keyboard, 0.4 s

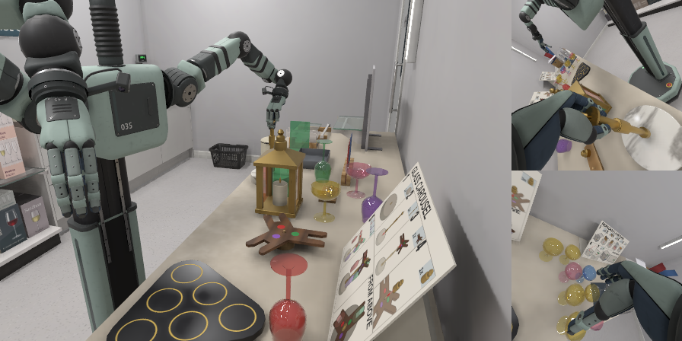R -214 164 396, -1 100 0, 46 0 -89, 81, tips 13 -10 103, 18 89 104, 3 90 105, -11 90 102. L 63 282 1324, 1 100 -1, 38 0 93, 9, tips 13 -28 104, 20 -50 106, 6 -48 105, -8 -37 47. Base. Camera 513, 0 33 94, 100 1 0

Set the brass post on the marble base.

L> a4 f2 w1 e14 x9
